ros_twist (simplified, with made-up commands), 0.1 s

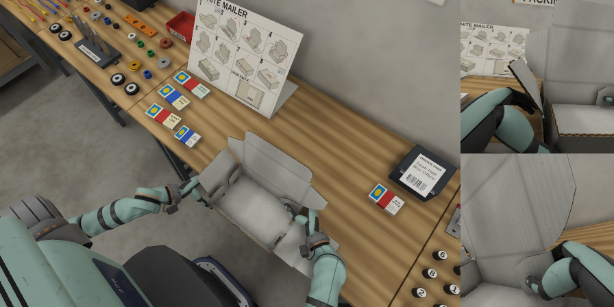R 489 -45 879, -11 93 -35, 97 18 17, 2, tips 15 36 102, 15 52 105, 4 50 104. L 365 140 885, 37 -70 -61, -92 -37 -12, 69, tips 12 2 105, 17 -80 106, 3 -80 106. Base. Camera 238 -137 1678, 29 38 -88, 69 -72 -8

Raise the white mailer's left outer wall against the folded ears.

right_twist: {linear: {x: 0.000, y: 0.000, z: 0.000}, angular: {x: 0.00, y: 0.00, z: 0.00}}
right_gripper: {position: 0.000}
right_thumb: {thumb_x: 0.000, thumb_y: 0.000, thumb_z: 0.000}
right_index: {index_x: 0.000, index_y: 0.000, index_z: 0.000}
right_middle: {middle_x: 0.000, middle_y: 0.000, middle_z: 0.000}
left_twist: {linear: {x: 0.002, y: -0.002, z: 0.003}, angular: {x: 0.00, y: 0.00, z: 0.00}}
left_gripper: {position: 0.069}
left_thumb: {thumb_x: 0.000, thumb_y: 0.000, thumb_z: 0.000}
left_index: {index_x: 0.000, index_y: 0.000, index_z: 0.000}
left_middle: {middle_x: 0.000, middle_y: 0.000, middle_z: 0.000}
cmd_vel: {linear: {x: 0.000, y: 0.000}, angular: {z: 0.00}}
